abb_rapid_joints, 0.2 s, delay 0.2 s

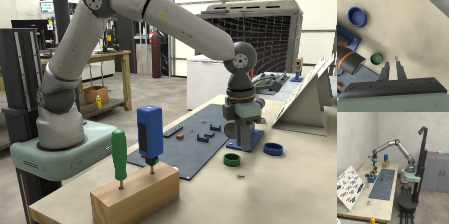R joints 8 37 24 86 -13 55 -21, 627 106 88, 8 8 -99, 64 -77 -1, 19. Torso joints 469. Base. Camera 791 -551 378, -49 82 -30, 86 51 -2
MoveAbsJ [7.7,37.1,24.4,86.2,-13.0,54.5,-21.3], vmax, fine, tool0;
g_MoveTo 18.7;
Set_torso [469.4];
Set_base [0.0,0.0,0.0];

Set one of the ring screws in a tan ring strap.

MoveAbsJ [7.2,38.5,22.6,87.4,-14.2,51.8,-19.5], vmax, fine, tool0;
